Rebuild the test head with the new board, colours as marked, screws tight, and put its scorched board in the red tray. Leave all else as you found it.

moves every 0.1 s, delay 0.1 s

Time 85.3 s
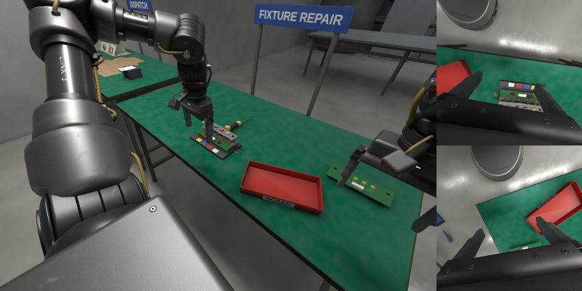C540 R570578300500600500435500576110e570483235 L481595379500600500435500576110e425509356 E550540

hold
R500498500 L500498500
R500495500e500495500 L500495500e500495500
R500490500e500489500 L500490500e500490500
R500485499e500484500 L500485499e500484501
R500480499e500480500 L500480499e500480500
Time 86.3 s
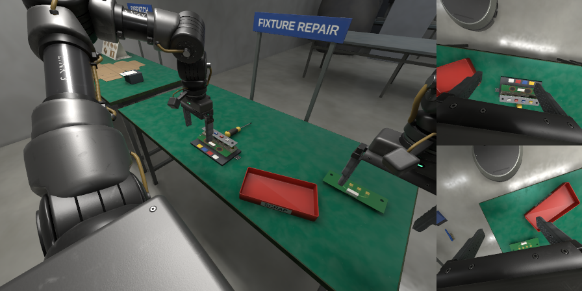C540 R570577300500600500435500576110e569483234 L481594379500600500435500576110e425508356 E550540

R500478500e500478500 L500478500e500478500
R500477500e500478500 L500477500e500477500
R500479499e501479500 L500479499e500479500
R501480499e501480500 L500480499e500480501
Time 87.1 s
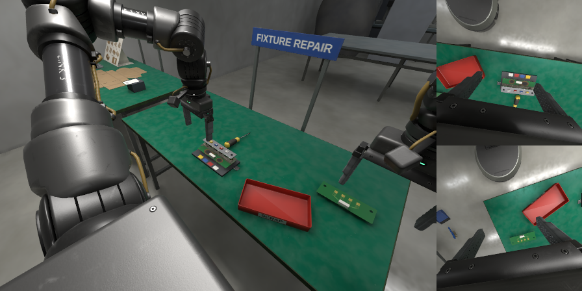C540 R571577300500600500436500576110e569482234 L480594379500600500435500576110e425508355 E550540

R500479500e500478500 L500478500e500479500
R500479499e500479500 L500479499e500479500
R500479499e500479500 L500479499e500479500
R500478500e500479500 L500479500e500479500
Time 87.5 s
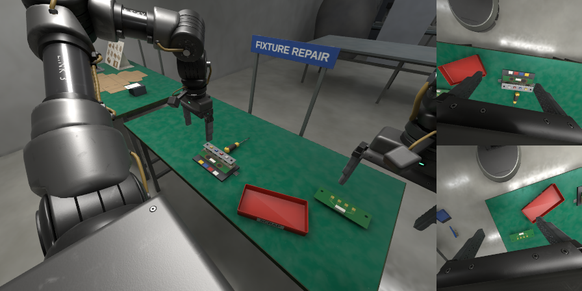C540 R571577300500600500435500576110e569483234 L480594379500600500435500576110e425508356 E550540

R500479500e500479500 L500479500e500479500
R500479500e500479500 L500479500e500479500
R500480499e500479500 L500479500e500479500
R500479500e500479500 L500479500e500479500
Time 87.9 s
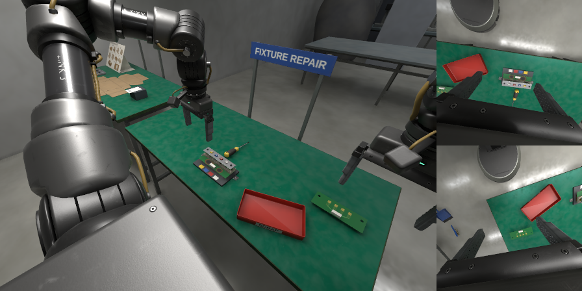C540 R571577300500600500435500576110e569482234 L480594379500600500435500576110e425508356 E550540

R500479500e500479500 L500479499e500479500
R500480500e501479501 L500480499e500480501
R500485499e502480502 L501484500e500482503
R500490499e502486502 L501490500e501487502
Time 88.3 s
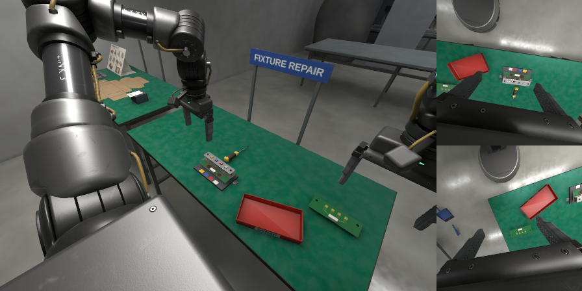C540 R570577300500600500436500576110e569483235 L480594379500600500435500576110e425508356 E550540

L500496500
hold
hold
R500498500
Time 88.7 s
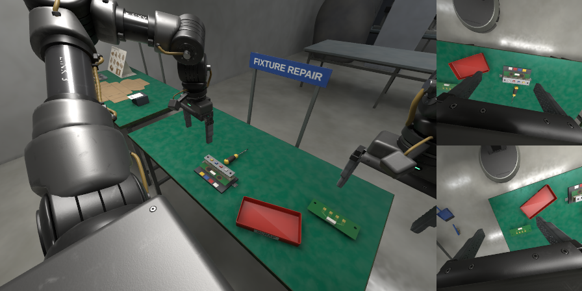C540 R570579300500600500435500576110e570483235 L480596379500600500435500576110e425509356 E550540

hold
hold
E495502
E475510
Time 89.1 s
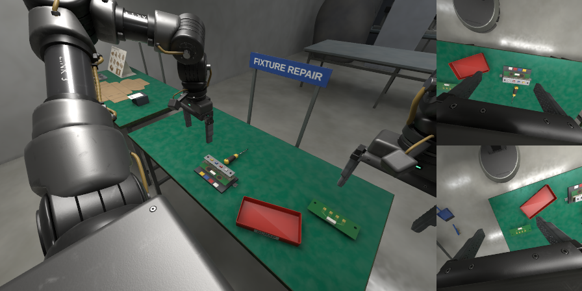C540 R570578300500600500435500576110e570483235 L480595379500600500435500576110e425509356 E550540

E444523
E409537
E382549
E368554
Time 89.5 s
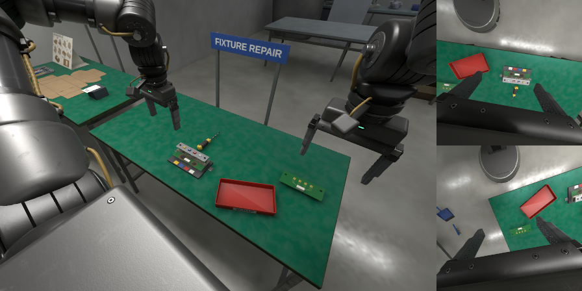C545 R551576316500600500419500559110e566481253 L445593372500600500419500558110e397507336 E536545

E371553
E389545
E422532
hold
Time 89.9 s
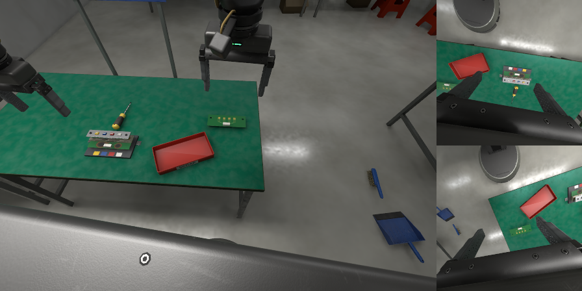C558 R501572334500600500401500510110e546477287 L381589329500600500401500510110e357503274 E506558

hold
hold
hold
hold
hold
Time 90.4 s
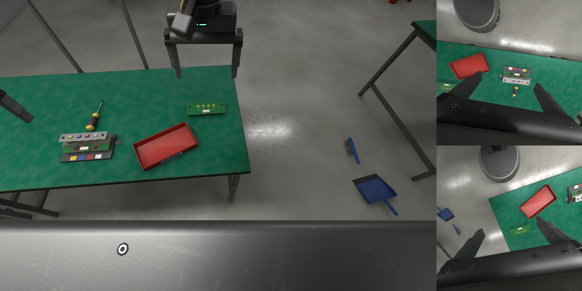C560 R491571334500600500400500500110e540476292 L372589317500600500400500500110e354502260 E500560

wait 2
L499500499
L497502497500499499500
L494505494501498498500
L491508491501498497500e490511487
L490510489501498497500e489512484
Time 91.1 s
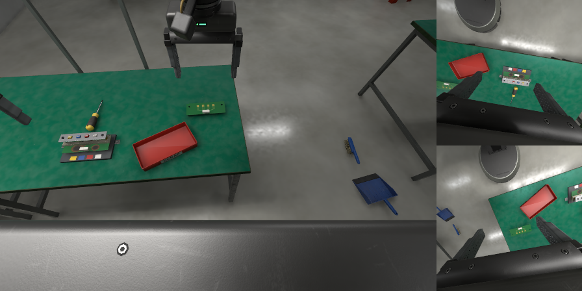C560 R491571334500600500400500500110e540476292 L370590316502600501400502498110e352504258 E500560

L490514488502497496500e488516482
L492518486502497495500
L495522486501498494500
L498526486501499493500e485532482
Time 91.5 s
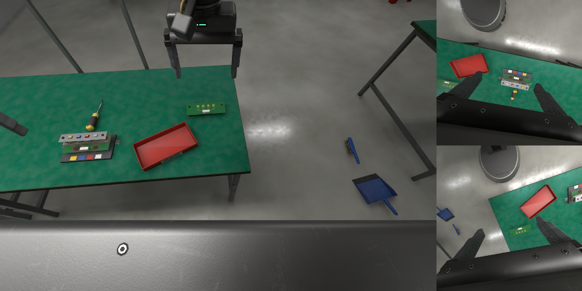C560 R491572334500600500400500500110e540476292 L366597310509600503401509495110e347511251 E500560

L502531487502499492500e486536483
L509534489502501490500e486542485
L517537492501503490500e487547491
L525539495501505489500e490551497
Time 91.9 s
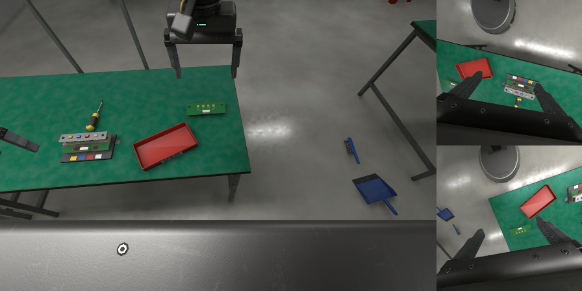C560 R491572335500600500400500500110e540476292 L368610306521598506402522495110e341527244 E500560

L533540499502507489500e494553503
L542538504502510489500
L550536507503513489500e500554519
L556532509503515490500e505551527
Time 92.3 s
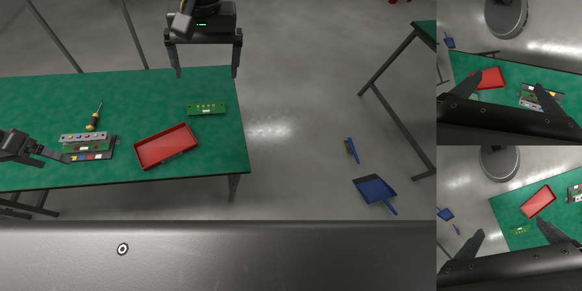C560 R491571335500600500400500500110e540476292 L383626306537593504407537507110e338548245 E500560

L561527512504517491500e509544535
L565521514504520493500e514540544
L565516513505522495500e518533549
L565512512506524496500e522526553
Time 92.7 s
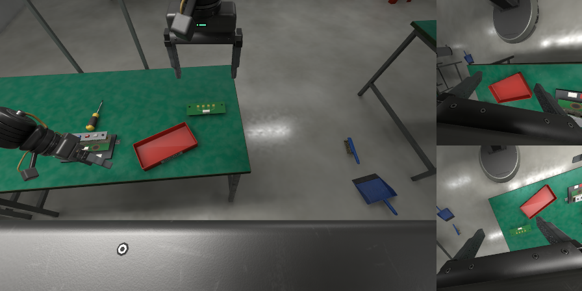C560 R491572335500600500400500500110e540476292 L408637311548588498418546533110e341568259 E500560

L561507511507525498500e526517556
L557503509507526501500e529507558
L550501507508526503500e532498558
L542500507509526505500e533490555
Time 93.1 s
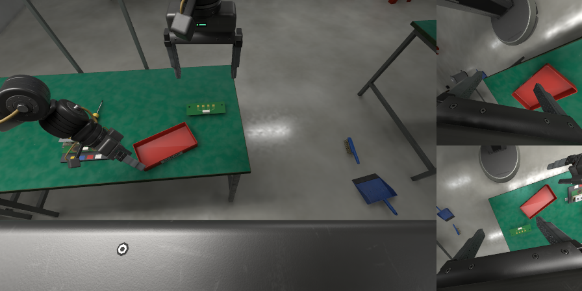C560 R491572334500600500400500500110e540476292 L433640315547588489436542564110e352576282 E500560

L535498506509526506500e535484552
L527497506509524508500e535478547
L521496506509522509500e535474542
L514496507509521510500e533471536
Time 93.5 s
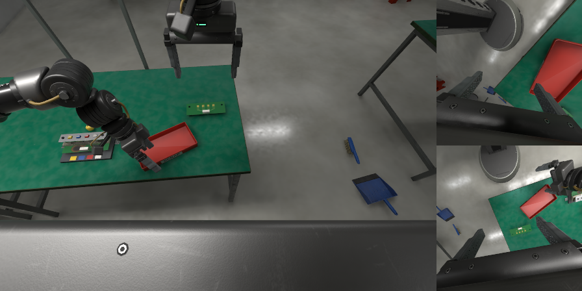C560 R491571334500600500400500500110e540476292 L446639317533593486460527588110e366569303 E500560

L508495508509520510500e532469531
L503495509508517511500e529470525
L500495509508515510500e528470522
L498494509507513510500e526472518
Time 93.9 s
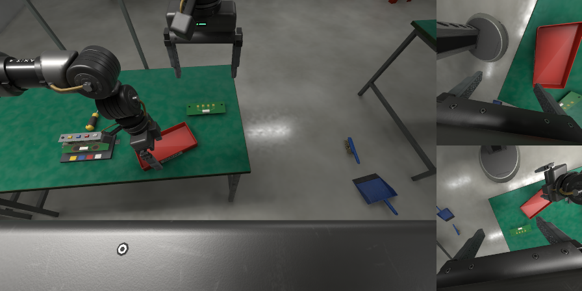C560 R491571334500600500400500500110e540476292 L449637321516598491483512598110e379557316 E500560

L496495509506511509500e522477513
L496495508505509507500e517480509
L496496507504507506500e513483507
L497496505503504504500e510490504
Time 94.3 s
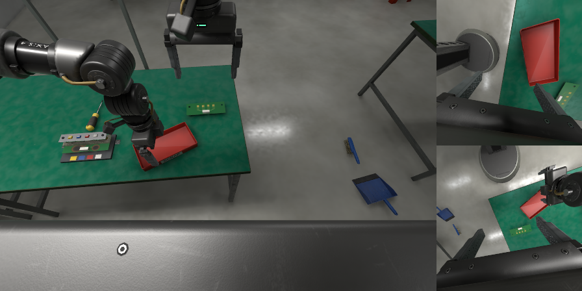C560 R491572334500600500400500500110e540476292 L448635324503600498497502600110e388547322 E500560

L498498503502502503500e506493503
hold
hold
hold
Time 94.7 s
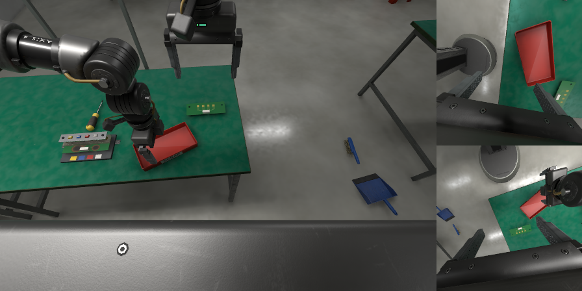C560 R491572335500600500400500500110e540476292 L447635326500600500500500600110e391544323 E500560

hold
R506505502500507500500
R514511504500515500495
R527521507500528500500
R538530510500540500491e535517529
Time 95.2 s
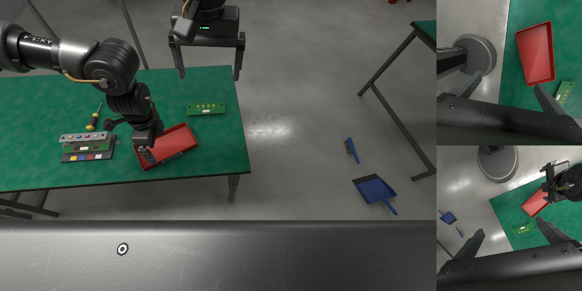C560 R493574335500600500401500510110e542477294 L447635326500600500500500600110e392544324 E500560

R547537512500549500500e548528539
R551540513500553500495e550532538
R551540513500554500500e550535534
R550540512500555500496e548537529
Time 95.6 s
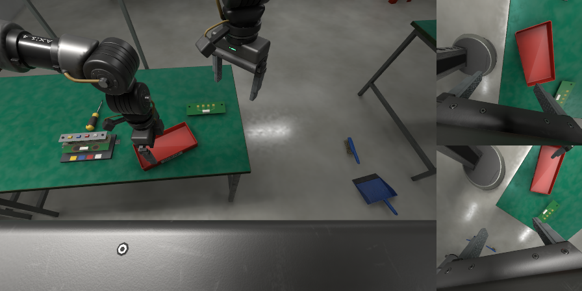C560 R511587340500600500427500568096e559486307 L447634325500600500500500600110e391544323 E500560

R548539512500554500500e548540524
R549540513500555499496e547542520
R550540513500555499500
R550540513500554500495e545544510
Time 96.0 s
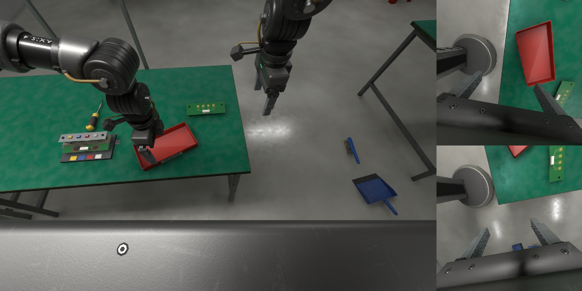C560 R531604345500600500497500600088e579503318 L447635326500600500500500600110e391544324 E500560

R550540513501554500500e545545506
R550541513500555499496
R550540512500555499500
R550540512500554500495
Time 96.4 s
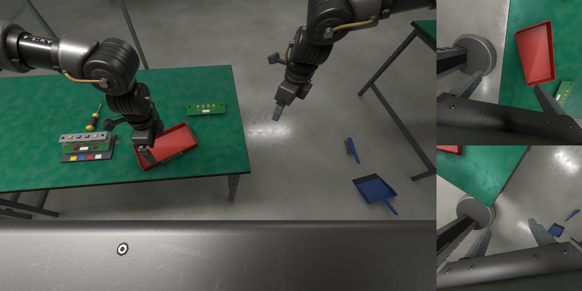C560 R552621351500600500568501573079e597521321 L447635325500600500500500600110e391544323 E500560

R549540513501554500500
R549540513501554500496
R550540513500555499500e521532493
R550539513500554499496
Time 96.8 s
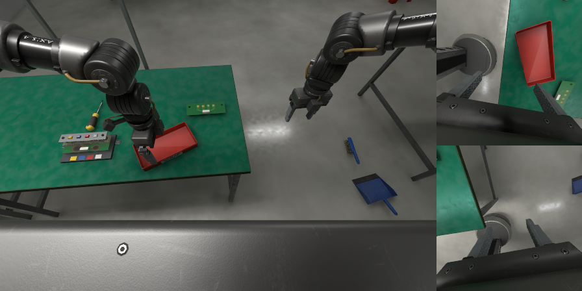C560 R572638356499600500600501504070e610537319 L447635325500600500500500600110e391544323 E500560

R548539513501553499500
R548539513501553500497
R545536512501549500500
R539531511500543500500
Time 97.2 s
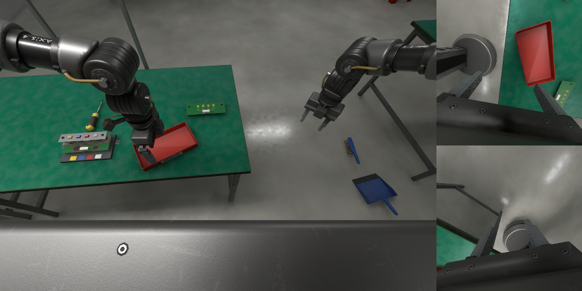C560 R593654361500600500574500433063e617551316 L447634325500600500500500600110e391544323 E500560

R531525509500535500500
R523519507501527500497
R515513505501518499500
R509507503501511499500
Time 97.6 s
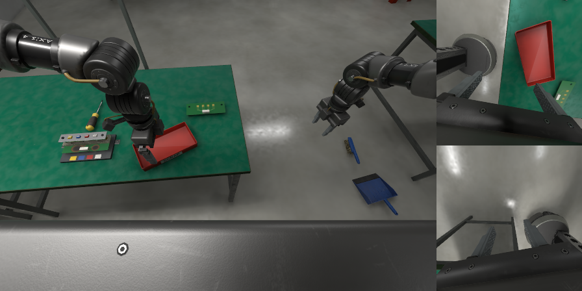C560 R607666365499600500530500405060e617562314 L447634325500600500500500600110e391544323 E500560

R504503501
R502501500500501500500
hold
hold
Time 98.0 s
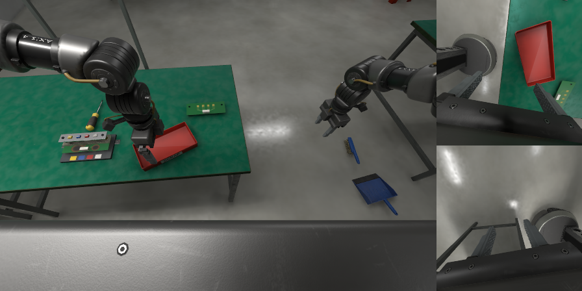C560 R610668365500600500520500402060e617564314 L447634326500600500500500600110e391544323 E500560

R499500499500500500500
hold
hold
B500500502
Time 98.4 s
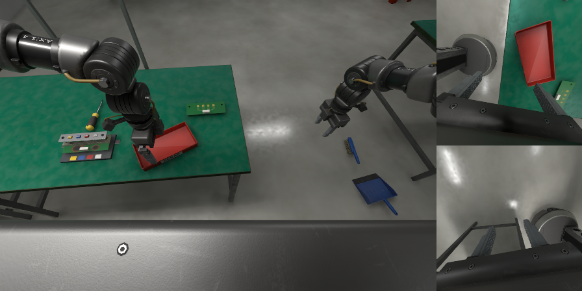C560 R609668365500600500521500402060e617564314 L447634325500600500500500600110e391544323 E500560

B502500507
B504500514
B506500522
R499500502 B508500530
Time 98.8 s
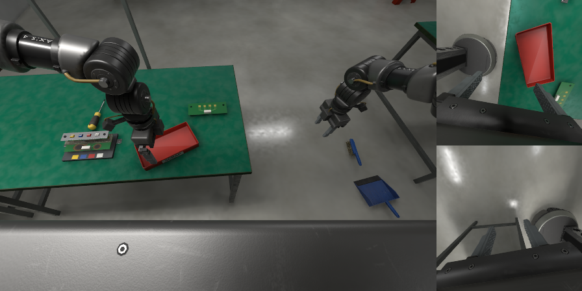C560 R609668365500600500521500402060e617564315 L447634326500600500500500600110e391544324 E500560

L498500500 B510500538
R498499501 B512500545
B513501550
B515501556
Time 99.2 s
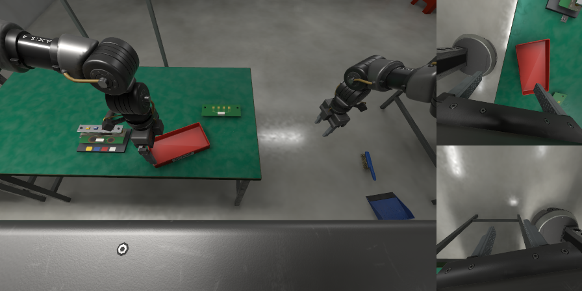C560 R609668366500600500521500402060e616564315 L447634325500600500500500600110e391544323 E500560

B517501562
B518501567
R499500501 L499500500 B519501573
B520502577
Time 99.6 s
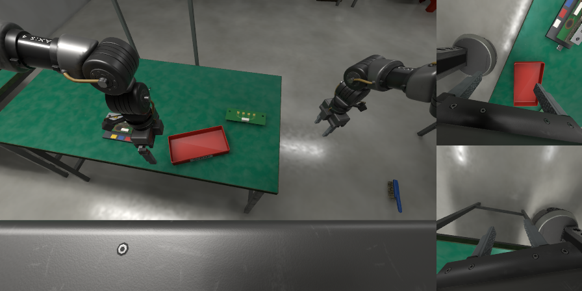C560 R609668366500600500521500402060e616564315 L447634325500600500500500600110e391544323 E500560

B522502580
B522502581
B523502583
L500500499 B523502586
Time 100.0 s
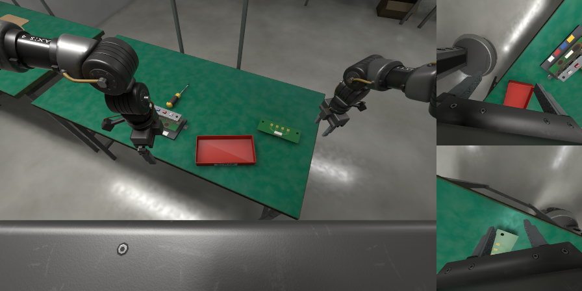C560 R609668366500600500521500402060e616564315 L447634325500600500500500600110e391544323 E500560

B523502586
B523502586
B523502586
B523502583
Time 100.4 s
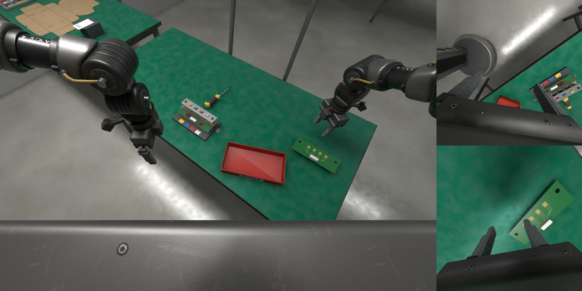C560 R609668366500600500521500402060e616564315 L447634325500600500500500600110e391544323 E500560

B522502581
B521502579
B520502575
B519502570
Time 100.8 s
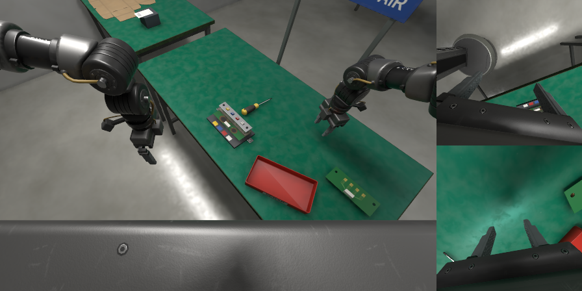C560 R609668366500600500521500402060e616564314 L447634325500600500500500600110e391544323 E500560

B518502567
B516502562
B515501555
B513501549
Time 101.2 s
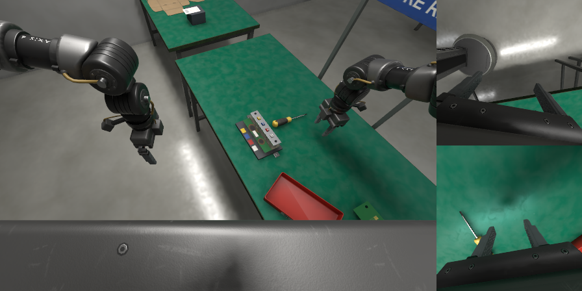C560 R609668366500600500521500402060e616564314 L447634325500600500500500600110e391544323 E500560

R501500499 L501499500 B512501543
R501500499 B510501538
R501500499 L501500500 B508501530
B505501523
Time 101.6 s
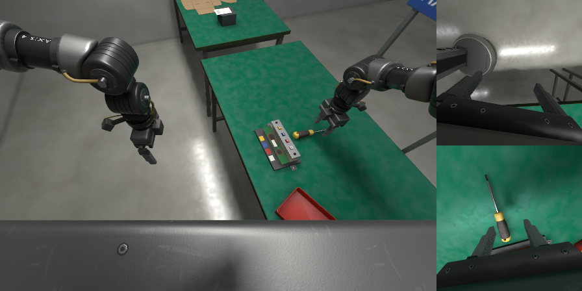C560 R609668366500600500521500402060e616564315 L447634325500600500500500600110e391544323 E500560

R501499498 B503501514
R502499497 L501499499 B502501508
hold
hold
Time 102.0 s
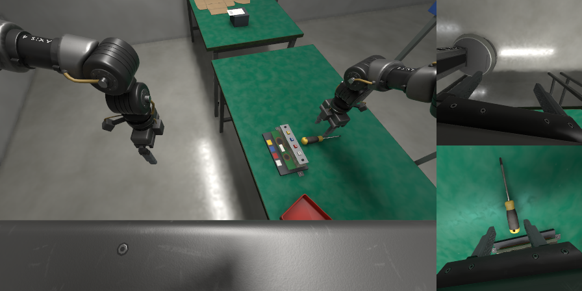C560 R610668365500600500521500402060e617564314 L447634325500600500500500600110e391544323 E500560

hold
hold
hold
hold
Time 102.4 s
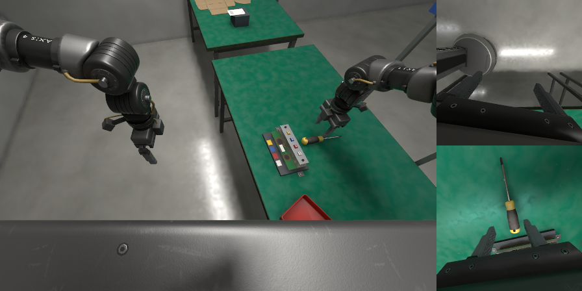C560 R610668365500600500521500402060e617564314 L447634325500600500500500600110e391544323 E500560

R500500500
hold
hold
R502506499500501500500 B500500500
R505514498500501500495
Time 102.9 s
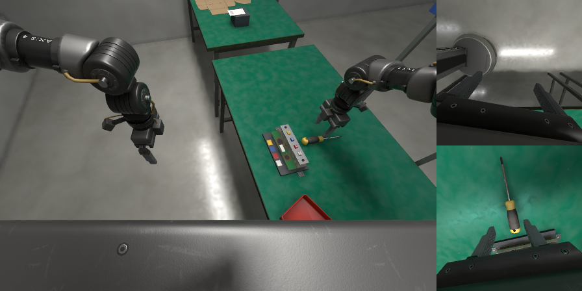C560 R610668365500600500520500402060e617564314 L447634325500600500500500600110e391544323 E500560

R507524496500502500500
R508531496500503500500
R506532497
R504529498
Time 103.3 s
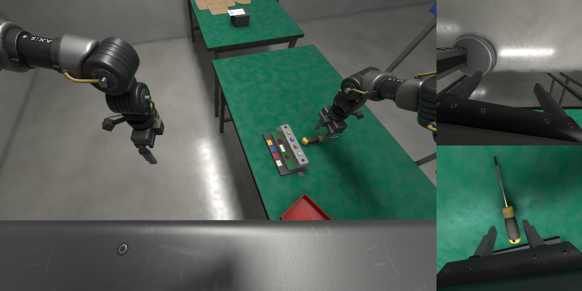C560 R612678364500600500517500401055e615571314 L447634325500600500500500600110e391544323 E500560

R501523499
R500518500
R500512500
R500507500
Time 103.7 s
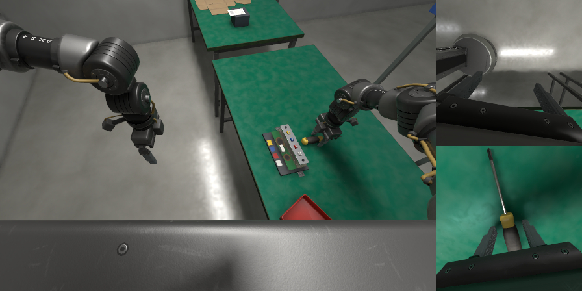C560 R613687364500600500517500401055e610579315 L447634325500600500500500600110e391544323 E500560

R500503500
hold
hold
R500500500500500500460
R500500500500500500460
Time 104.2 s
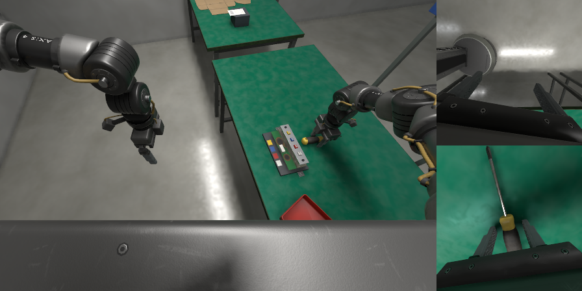C560 R613689364500600500517500401055e609580315 L447634325500600500500500600110e391544323 E500560

R500500500500500500460
R500500500500500500461
hold
hold
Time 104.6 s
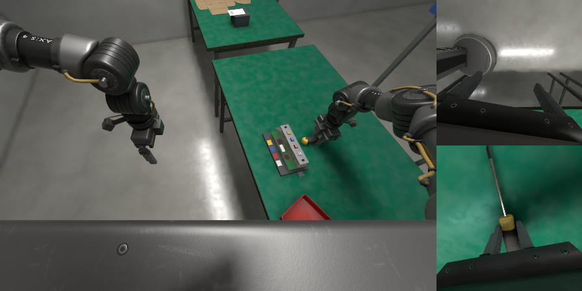C560 R613689364500600500517500401030e609581315 L447634326500600500500500600110e391544323 E500560

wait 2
R500492500
R498483499
R488470495500501501500
R475462490500501502500
